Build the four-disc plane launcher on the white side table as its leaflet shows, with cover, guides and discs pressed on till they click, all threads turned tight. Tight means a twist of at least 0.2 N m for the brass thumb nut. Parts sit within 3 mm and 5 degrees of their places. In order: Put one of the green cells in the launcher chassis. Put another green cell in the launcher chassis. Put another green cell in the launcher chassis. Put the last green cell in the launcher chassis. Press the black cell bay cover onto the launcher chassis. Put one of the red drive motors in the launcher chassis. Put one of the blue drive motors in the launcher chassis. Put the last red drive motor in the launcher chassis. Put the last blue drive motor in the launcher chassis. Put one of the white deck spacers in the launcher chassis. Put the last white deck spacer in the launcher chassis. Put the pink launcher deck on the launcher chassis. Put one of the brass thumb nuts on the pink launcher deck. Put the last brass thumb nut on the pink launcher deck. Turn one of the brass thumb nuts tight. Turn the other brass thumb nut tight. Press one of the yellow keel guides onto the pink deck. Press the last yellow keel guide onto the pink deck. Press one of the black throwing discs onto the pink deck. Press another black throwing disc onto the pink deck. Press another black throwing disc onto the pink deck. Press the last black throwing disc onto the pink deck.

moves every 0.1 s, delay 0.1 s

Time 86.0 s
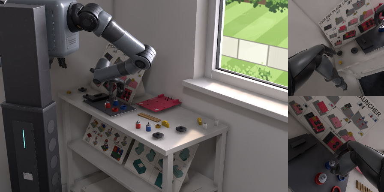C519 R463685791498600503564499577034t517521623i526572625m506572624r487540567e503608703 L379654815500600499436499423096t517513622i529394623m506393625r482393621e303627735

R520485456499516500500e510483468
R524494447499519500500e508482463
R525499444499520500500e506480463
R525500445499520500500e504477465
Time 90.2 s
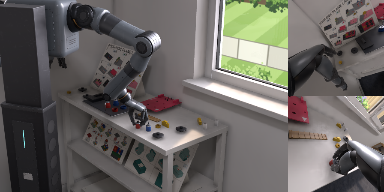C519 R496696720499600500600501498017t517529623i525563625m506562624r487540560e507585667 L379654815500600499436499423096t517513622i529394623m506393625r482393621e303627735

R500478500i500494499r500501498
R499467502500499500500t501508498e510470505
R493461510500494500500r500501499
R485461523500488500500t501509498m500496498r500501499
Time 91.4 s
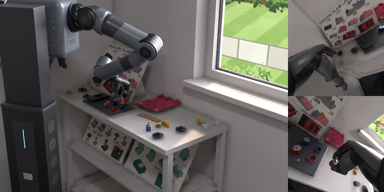C519 R474675754500600500582500557016t516529624i525563625m506562624r486543556e509592680 L379654815500600500436499423096t517513622i529394623m506393625r482393621e303627735

R483515526500486500500
R493519511501494500500
R498514502501498501500
hold
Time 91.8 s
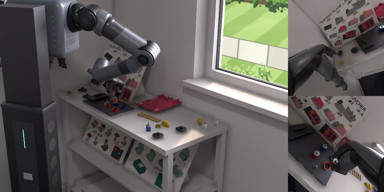C519 R464681769500600500564500577016t516529624i525563625m506562624r486543556e507601687 L379654815500600499436499423096t517513622i529394623m506393625r482393621e303627735

R500501499
hold
R500501500
R500507500499500500500
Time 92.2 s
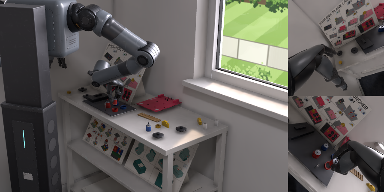C519 R464683769499600501563500577016t516529624i525563625m506562624r486543556e507601687 L379654815500600499436499423096t517513622i529394623m506393625r482393621e303627735

R500514500
R501516501499500501500
R500515501
R500512500e498504504
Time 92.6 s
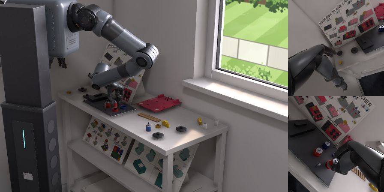C519 R464687769499600499563501577016t516529624i525563625m506562624r486543556e505604688 L379654815500600499436499423096t517513622i529394623m506393625r482393621e303627735

R499510499
R499507500
R500504500
R500502500
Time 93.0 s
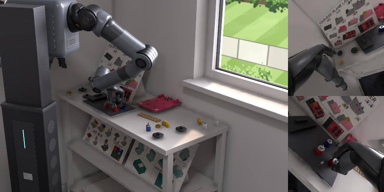C519 R464692769498600499563502577016t516529624i525563625m506562624r486543556e504605689 L379654815500600499436499423096t517513622i529394623m506393625r482393621e303627735

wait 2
Rt501507498i500495499m500497499
Rt500502500i500498500m500499500
Rt500499500i500501500m500501500
Rt500499500i500501500
Rt500498500i500502500m500502500
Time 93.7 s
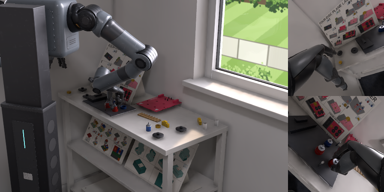C519 R464692769498600499563502577019t516528624i525564625m506562624r486543556e504605689 L379654815500600499436499423096t517513622i529394623m506393625r482393621e303627735

Rt500498500i500503500m500503500
Rt500495500i501507500m500507500r500499502
Rt501494500i501507500m500508501r500499505
Rt501496500r500499505
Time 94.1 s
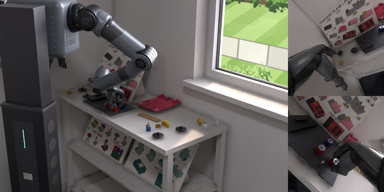C519 R464692769498600499563502577027t516525624i525569625m506567624r487542557e504606689 L379654815500600499436499423096t517513622i529394623m506393625r482393621e303627735

Rr500499505
Rm500501500r500499505
Rr500499505
R501498500
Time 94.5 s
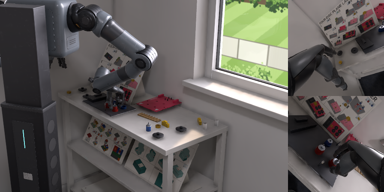C519 R464692769498600499563502577034t517522624i526572625m506572625r487541564e504606689 L379654815500600499436499423096t517513622i529394623m506393625r482393621e303627735

R501491500
R501482499500499500500
R503473498500494500500
R507469496500488500500t500498500i500502500m500502500
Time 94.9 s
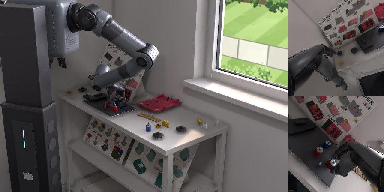C519 R464687769498600499562501578034t517522624i526572625m506572625r487541566e505604688 L379654815500600499436499423096t517513622i529394623m506393625r482393621e303627735

R513477493500479500500t500497500i500503500m500503500
R518487490500472501500e519446491
R520493489500468501500
R521496490500467501500
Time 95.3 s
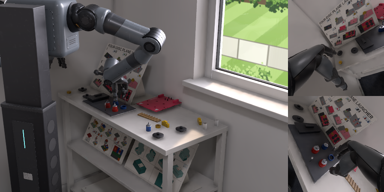C519 R470678766499600500533501594039t517519624i526575625m506575625r487541566e513586684 L379654815500600499436499423096t517513622i529394623m506393625r482393621e303627735

R521498489500467501500
R520499489501467501500 L500500500
R520500489500467501500
R521501488499467501500
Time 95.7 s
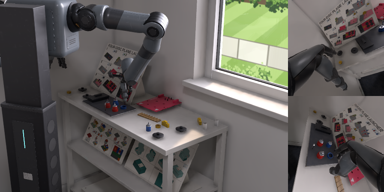C519 R479677762499600501484499599040t517519624i526575625m506575625r487541566e515569681 L379654815500600499436499423096t517513622i529394623m506393625r482393621e303627735

R521501487499468501500
R522501484500468500500
R522500484500468500500
R521500485500468501500
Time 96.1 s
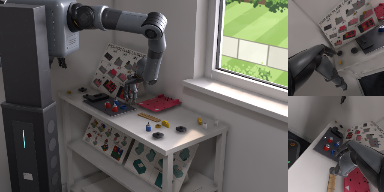C519 R488677756499600501441499580040t517519624i526575625m506575625r487541566e514568675 L379654815500600499436499423096t517513622i529394623m506393625r482393621e303627735

R521501485500467501500
R520501483499468500500
R519501479499468500500
R518501476499467500500
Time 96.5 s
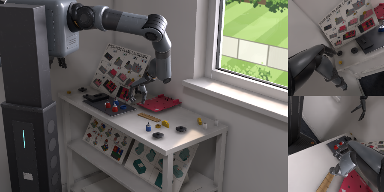C519 R495677750499600501413498549040t517519624i526575625m506575625r487541566e514571677 L379654815500600499436499423096t517513622i529394623m506393625r482393621e303627735

R517501471500467500500
R518500465500468500500
R518500456499469500500
R516501449499470500500
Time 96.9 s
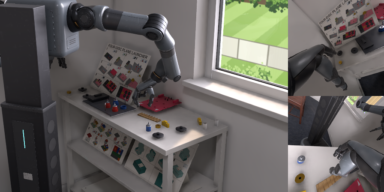C519 R503677738498600502400498502040t517519624i526575625m506575625r487541566e515570679 L379654815500600499436499423096t517513622i529394623m506393625r482393621e303627735

R512504446499478499500
R508508449499487499500
R504514466499494500500
R501519484500497500500
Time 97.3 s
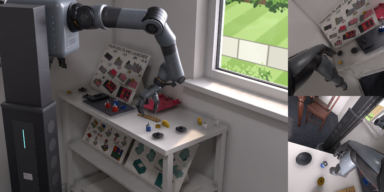C519 R508679714499600501405499469040t517519624i526575625m506575625r487541566e514563676 L379654815500600499436499423096t517513622i529394623m506393625r482393621e303627735

R500514496
hold
hold
hold
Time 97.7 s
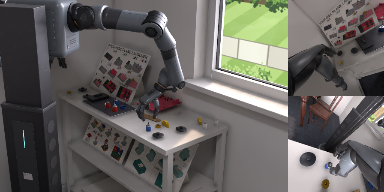C519 R509684712498600502406499467040t517519624i526575625m506575625r487541566e514567675 L379654815499600499436499423096t517513622i529394623m506393625r482393621e303627735

hold
hold
R501500499
R501500499
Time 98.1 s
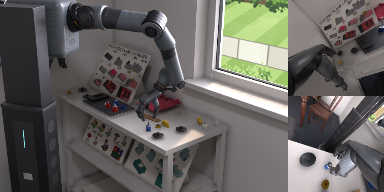C519 R508684712499600502405499467040t517519624i526575625m506575625r487541566e514567676 L379654815500600499436499423096t517513622i529394623m506393625r482393621e303627735

hold
hold
R499510500
R499521500
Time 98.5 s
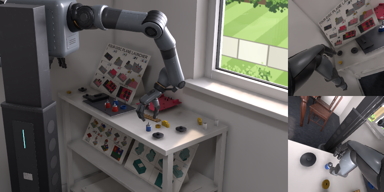C519 R509684712499600502405499467040t517519624i526575625m506575625r487541566e514567675 L379654815500600499436499423096t517513622i529394623m506393625r482393621e303627735

R500523500
R501519501500500500500
R500514500
R499509500
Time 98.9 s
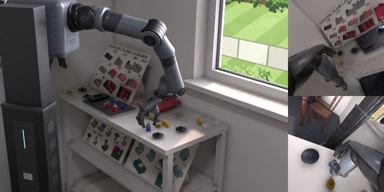C519 R509693712498600501405499467040t517519624i526575625m506575625r487541566e513576676 L379654815500600499436499423096t517513622i529394623m506393625r482393621e303627735

R499505500
R499502501 L499500500
hold
Rt500504500i500496500m500497500
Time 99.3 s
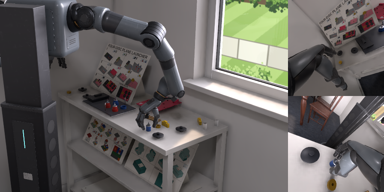C519 R508695712498600501405499468040t517519624i526575625m506575625r487541566e513578676 L379654815500600499436499423096t517513622i529394623m506393625r482393621e303627735

Rt500510500i499490500m500491500
R500500499t500513500i499486500m500487500 L501500500
Rt500503500i500497500m500497500
Rt500505499i500496499m500497499r500500499 L500500500
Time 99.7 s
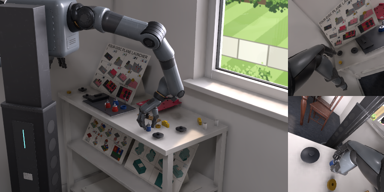C519 R508695712498600501405499467024t517527624i525567625m506567625r487541566e513578676 L379654815500600499436499423096t517513622i529394623m506393625r482393621e303627735

Rt501509497i500495498m500496498r500500497
Rt501512497i499492498m500494498
Rr500500497
Rr500500497
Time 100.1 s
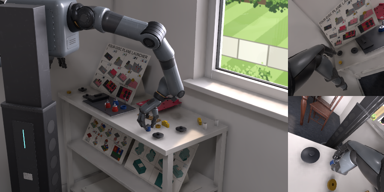C519 R508695712498600501405499467017t517531623i525563625m506564624r487541564e513578676 L379654815500600499436499423096t517513622i529394623m506393625r482393621e303627735

hold
Rr500500497
Rr500500497
R500499500
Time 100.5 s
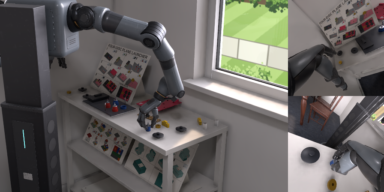C519 R508695712498600501405499467016t517531623i525563625m506564624r487541560e513578676 L379654815500600499436499423096t517513622i529394623m506393625r482393621e303627735

R500497500r500501497
R500493500
R500485500
R500474500r500501499
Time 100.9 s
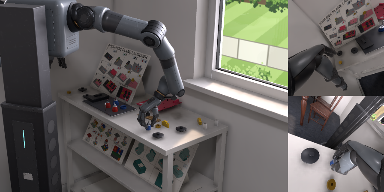C519 R508693712498600501405499467016t517531623i525563625m506564624r487542557e513577676 L379654815500600499436499423096t517513622i529394623m506393625r482393621e303627735

R498464503
R494457509
R488463523500498500500
R481479538499496501500
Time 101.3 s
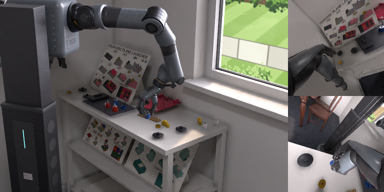C519 R507678715499600501406500467016t517531623i525563625m506564624r486542556e514563676 L379654815500600499436499423096t517513622i529394623m506393625r482393621e303627735

R477492547499496501500
R476498551500496501500
R475500551500496500500
R474500550500496500500
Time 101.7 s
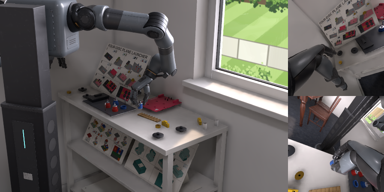C519 R497674735498600501408498461016t517531623i525563625m506564624r486542556e515569681 L379654815499600499436499423096t517513622i529394623m506393625r482393621e303627735

R474500550500496500500 L499500500
R475500551500496500500
R475500550500495501500
R475500550500495501500
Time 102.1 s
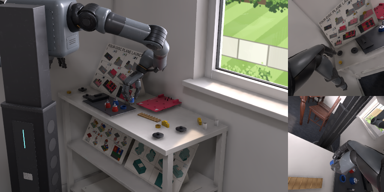C519 R486674756498600500411498455016t517531623i525563625m506564624r486542556e515584693 L379654815500600500436499423096t517513622i529394623m506393625r482393621e303627735

R476504547500496500500
R478511542500497499500 L500500500
R484517530500498500500
R492520515501499500500
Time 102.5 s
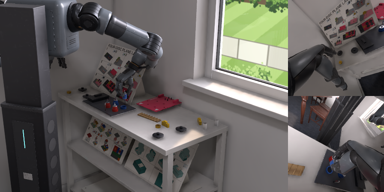C519 R476677775497600499414497449016t517531623i525563625m506564624r486542556e511596711 L379654815499600499436499423096t517513622i529394623m506393625r482393621e303627735

R498516504
R501508499
hold
hold
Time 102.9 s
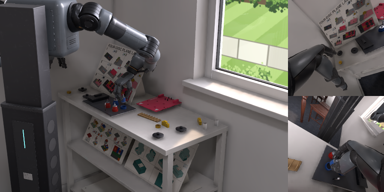C519 R475682777497600499414497449016t517531623i525563625m506564624r486542556e507600716 L379654815500600499436499423096t517513622i529394623m506393625r482393621e303627735

hold
hold
R499507501
R499515501501500500500
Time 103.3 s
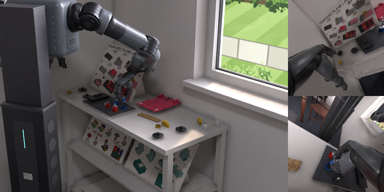C519 R475682777497600500414498449016t517531623i525563625m506564624r486542556e508600716 L379654815500600499436499423096t517513622i529394623m506393625r482393621e303627735

R499516500
R500514500 L499500500
R499512500
R500509499
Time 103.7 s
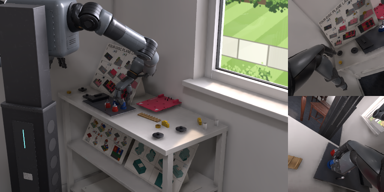C519 R475689778497600500414498449016t517531623i525563625m506564624r486542556e506602717 L379654815500600499436499423096t517513622i529394623m506393625r482393621e303627735

R500506499
R500505500
hold
hold
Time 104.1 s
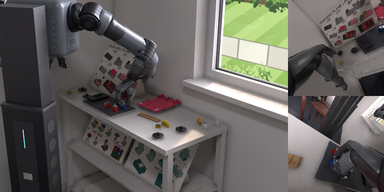C519 R475692778497600501414498449016t517531623i525563625m506564624r486542556e504604718 L379654815500600499436499423096t517513622i529394623m506393625r482393621e303627735

L501500500
R501501499
Rt500507498i500496499m500497499
Rt500502500i500499500m500499500
Rt500499500i500501500m500501500
Rt500499500i500502500
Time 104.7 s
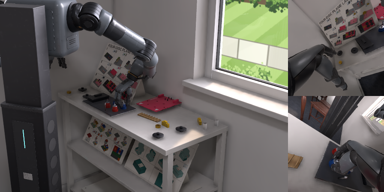C519 R475692778497600501414498449018t516530623i525563625m506565624r486542556e504604718 L379654815500600499436499423096t517513622i529394623m506393625r482393621e303627735

Rt500498500i500502500m500502500
Rt500498500i500503500m500503500
Rt501494500i501507500m500506500r500499502
Rt501494500m500508500r500499505
Rm500505500r500499505
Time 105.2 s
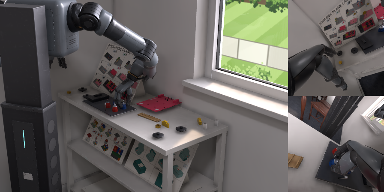C519 R475692777497600501414498449022t516528623i525566625m506567624r486542556e504604718 L379654815500600499436499423096t517513622i529394623m506393625r482393621e303627735

Ri500502500m500501500r500499506
R499498500t500499500r500499505
R499491501r500499505 L499500500
R500482500
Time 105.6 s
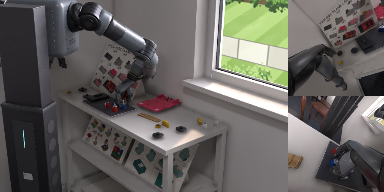C519 R475692777497600501414498449033t517522623i526572625m506572624r487540564e504604718 L379654815500600499436499423096t517513622i529394623m506393625r482393621e303627735

R505471498500504500500
R512466493500509500500t500501500i500498500m500498500
R525474485499518500500t500503500m500499500
R536485478499527501500t500501500m500499500 L501499499
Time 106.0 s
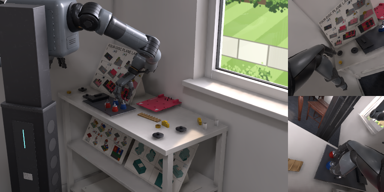C519 R477681776498600501411499455033t517522623i526572625m506572624r487540567e509598713 L379655815500600499436499423096t517513622i529394623m506393625r482393621e303627735

R542493475500531501500t500502500i500498500m500499500
R544497475500532500500t500499500i500499500
R543500476500531500500i500501500 L500500500
R541500476500531500500i500501500
